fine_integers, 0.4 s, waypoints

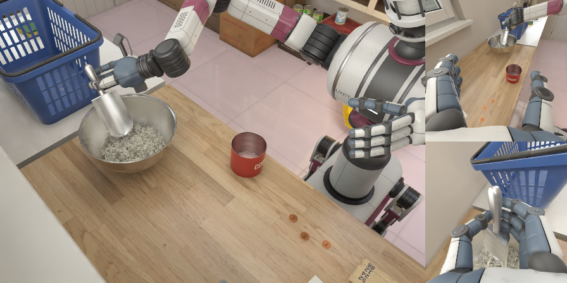R 681 -564 201, 57 -71 -41, -82 -50 -28, 9, tips 0 -14 144, 23 15 146, 0 12 147, -23 12 146. L 440 34 318, 50 -81 -29, -87 -47 -19, 126, tips 0 76 145, 23 -74 147, 0 -74 147, -23 -74 147. Camera 981 172 800, -47 -46 -75, -71 70 1
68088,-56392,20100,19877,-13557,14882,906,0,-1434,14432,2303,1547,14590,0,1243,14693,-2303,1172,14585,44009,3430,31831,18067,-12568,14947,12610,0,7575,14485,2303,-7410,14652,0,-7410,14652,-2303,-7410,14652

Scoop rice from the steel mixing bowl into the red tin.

68114,-54919,15710,19903,-13524,14885,9,0,980,13266,2303,188,14025,0,-348,13997,-2303,-134,13992,44003,3458,31833,18063,-12563,14951,12610,0,7575,14485,2303,-7410,14652,0,-7410,14652,-2303,-7410,14652
